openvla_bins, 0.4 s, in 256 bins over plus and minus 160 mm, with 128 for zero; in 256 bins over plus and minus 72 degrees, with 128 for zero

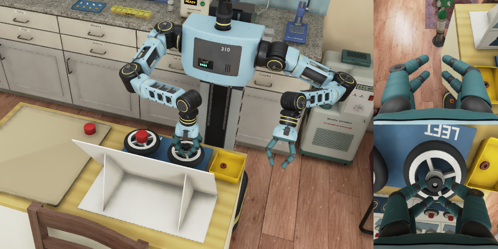R -2 91 1460, -4 76 65, 99 13 -9, 32, tips 19 -23 130, 19 24 131, -19 12 128, -19 -12 127. L 319 133 1370, -24 97 2, -95 -24 22, 24, tips 19 20 130, 19 -21 131, -19 -20 131, -19 20 131. Base. Camera 1112, 4 -76 -64

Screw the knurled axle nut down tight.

138 125 132 132 64 74 78 128 130 129 128 127 128 128 132 130 128 124 129 128 128 128 128 128 128 55 128 128 128 128 128 128 128 128 128 128 128 128 128 128 128
